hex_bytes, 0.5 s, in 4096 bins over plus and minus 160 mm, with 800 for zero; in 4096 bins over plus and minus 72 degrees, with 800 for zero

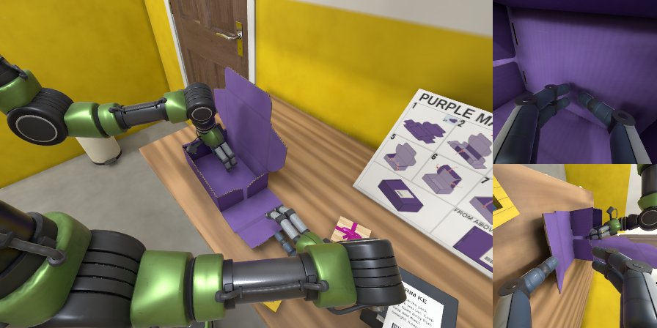R 56 476 265, -50 38 78, -20 -92 32, 49, tips 0 -34 146, 12 33 147, -12 33 146. L -76 528 516, 39 89 -22, -52 41 75, 10, tips 0 12 144, 12 -15 147, -12 -14 147. Base. Camera 1371, -2 71 70, 100 3 0

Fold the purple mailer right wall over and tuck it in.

7E286385F8557FD7FEA1380080080080080080080080080080480D811800800800B5F8008377F9800800800800800800800800800
